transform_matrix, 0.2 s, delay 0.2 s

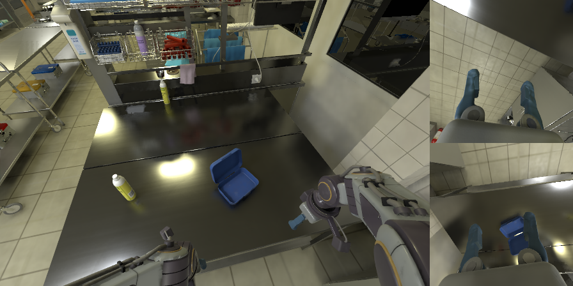R 301 -330 399, 0 0 -100, 0 100 0, 72. L 311 23 333, 0 0 -100, 0 -100 0, 72. Base. Camera 234 -27 912, 62 -23 -75, -35 -94 0
right matrix: -1.000 -0.001 -0.001 0.301 -0.001 1.000 -0.001 -0.330 0.001 -0.001 -1.000 0.399; gripper: 0.072
left matrix: 1.000 0.000 0.000 0.311 0.000 -1.000 -0.001 0.023 0.000 0.001 -1.000 0.333; gripper: 0.072
base: 0.000 0.000 0.000

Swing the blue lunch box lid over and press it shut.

right matrix: -1.000 -0.001 0.000 0.301 -0.001 1.000 -0.001 -0.330 0.000 -0.001 -1.000 0.399
left matrix: 1.000 0.000 0.000 0.311 0.000 -1.000 0.000 0.023 0.000 0.000 -1.000 0.333
base: 0.012 -0.026 0.215
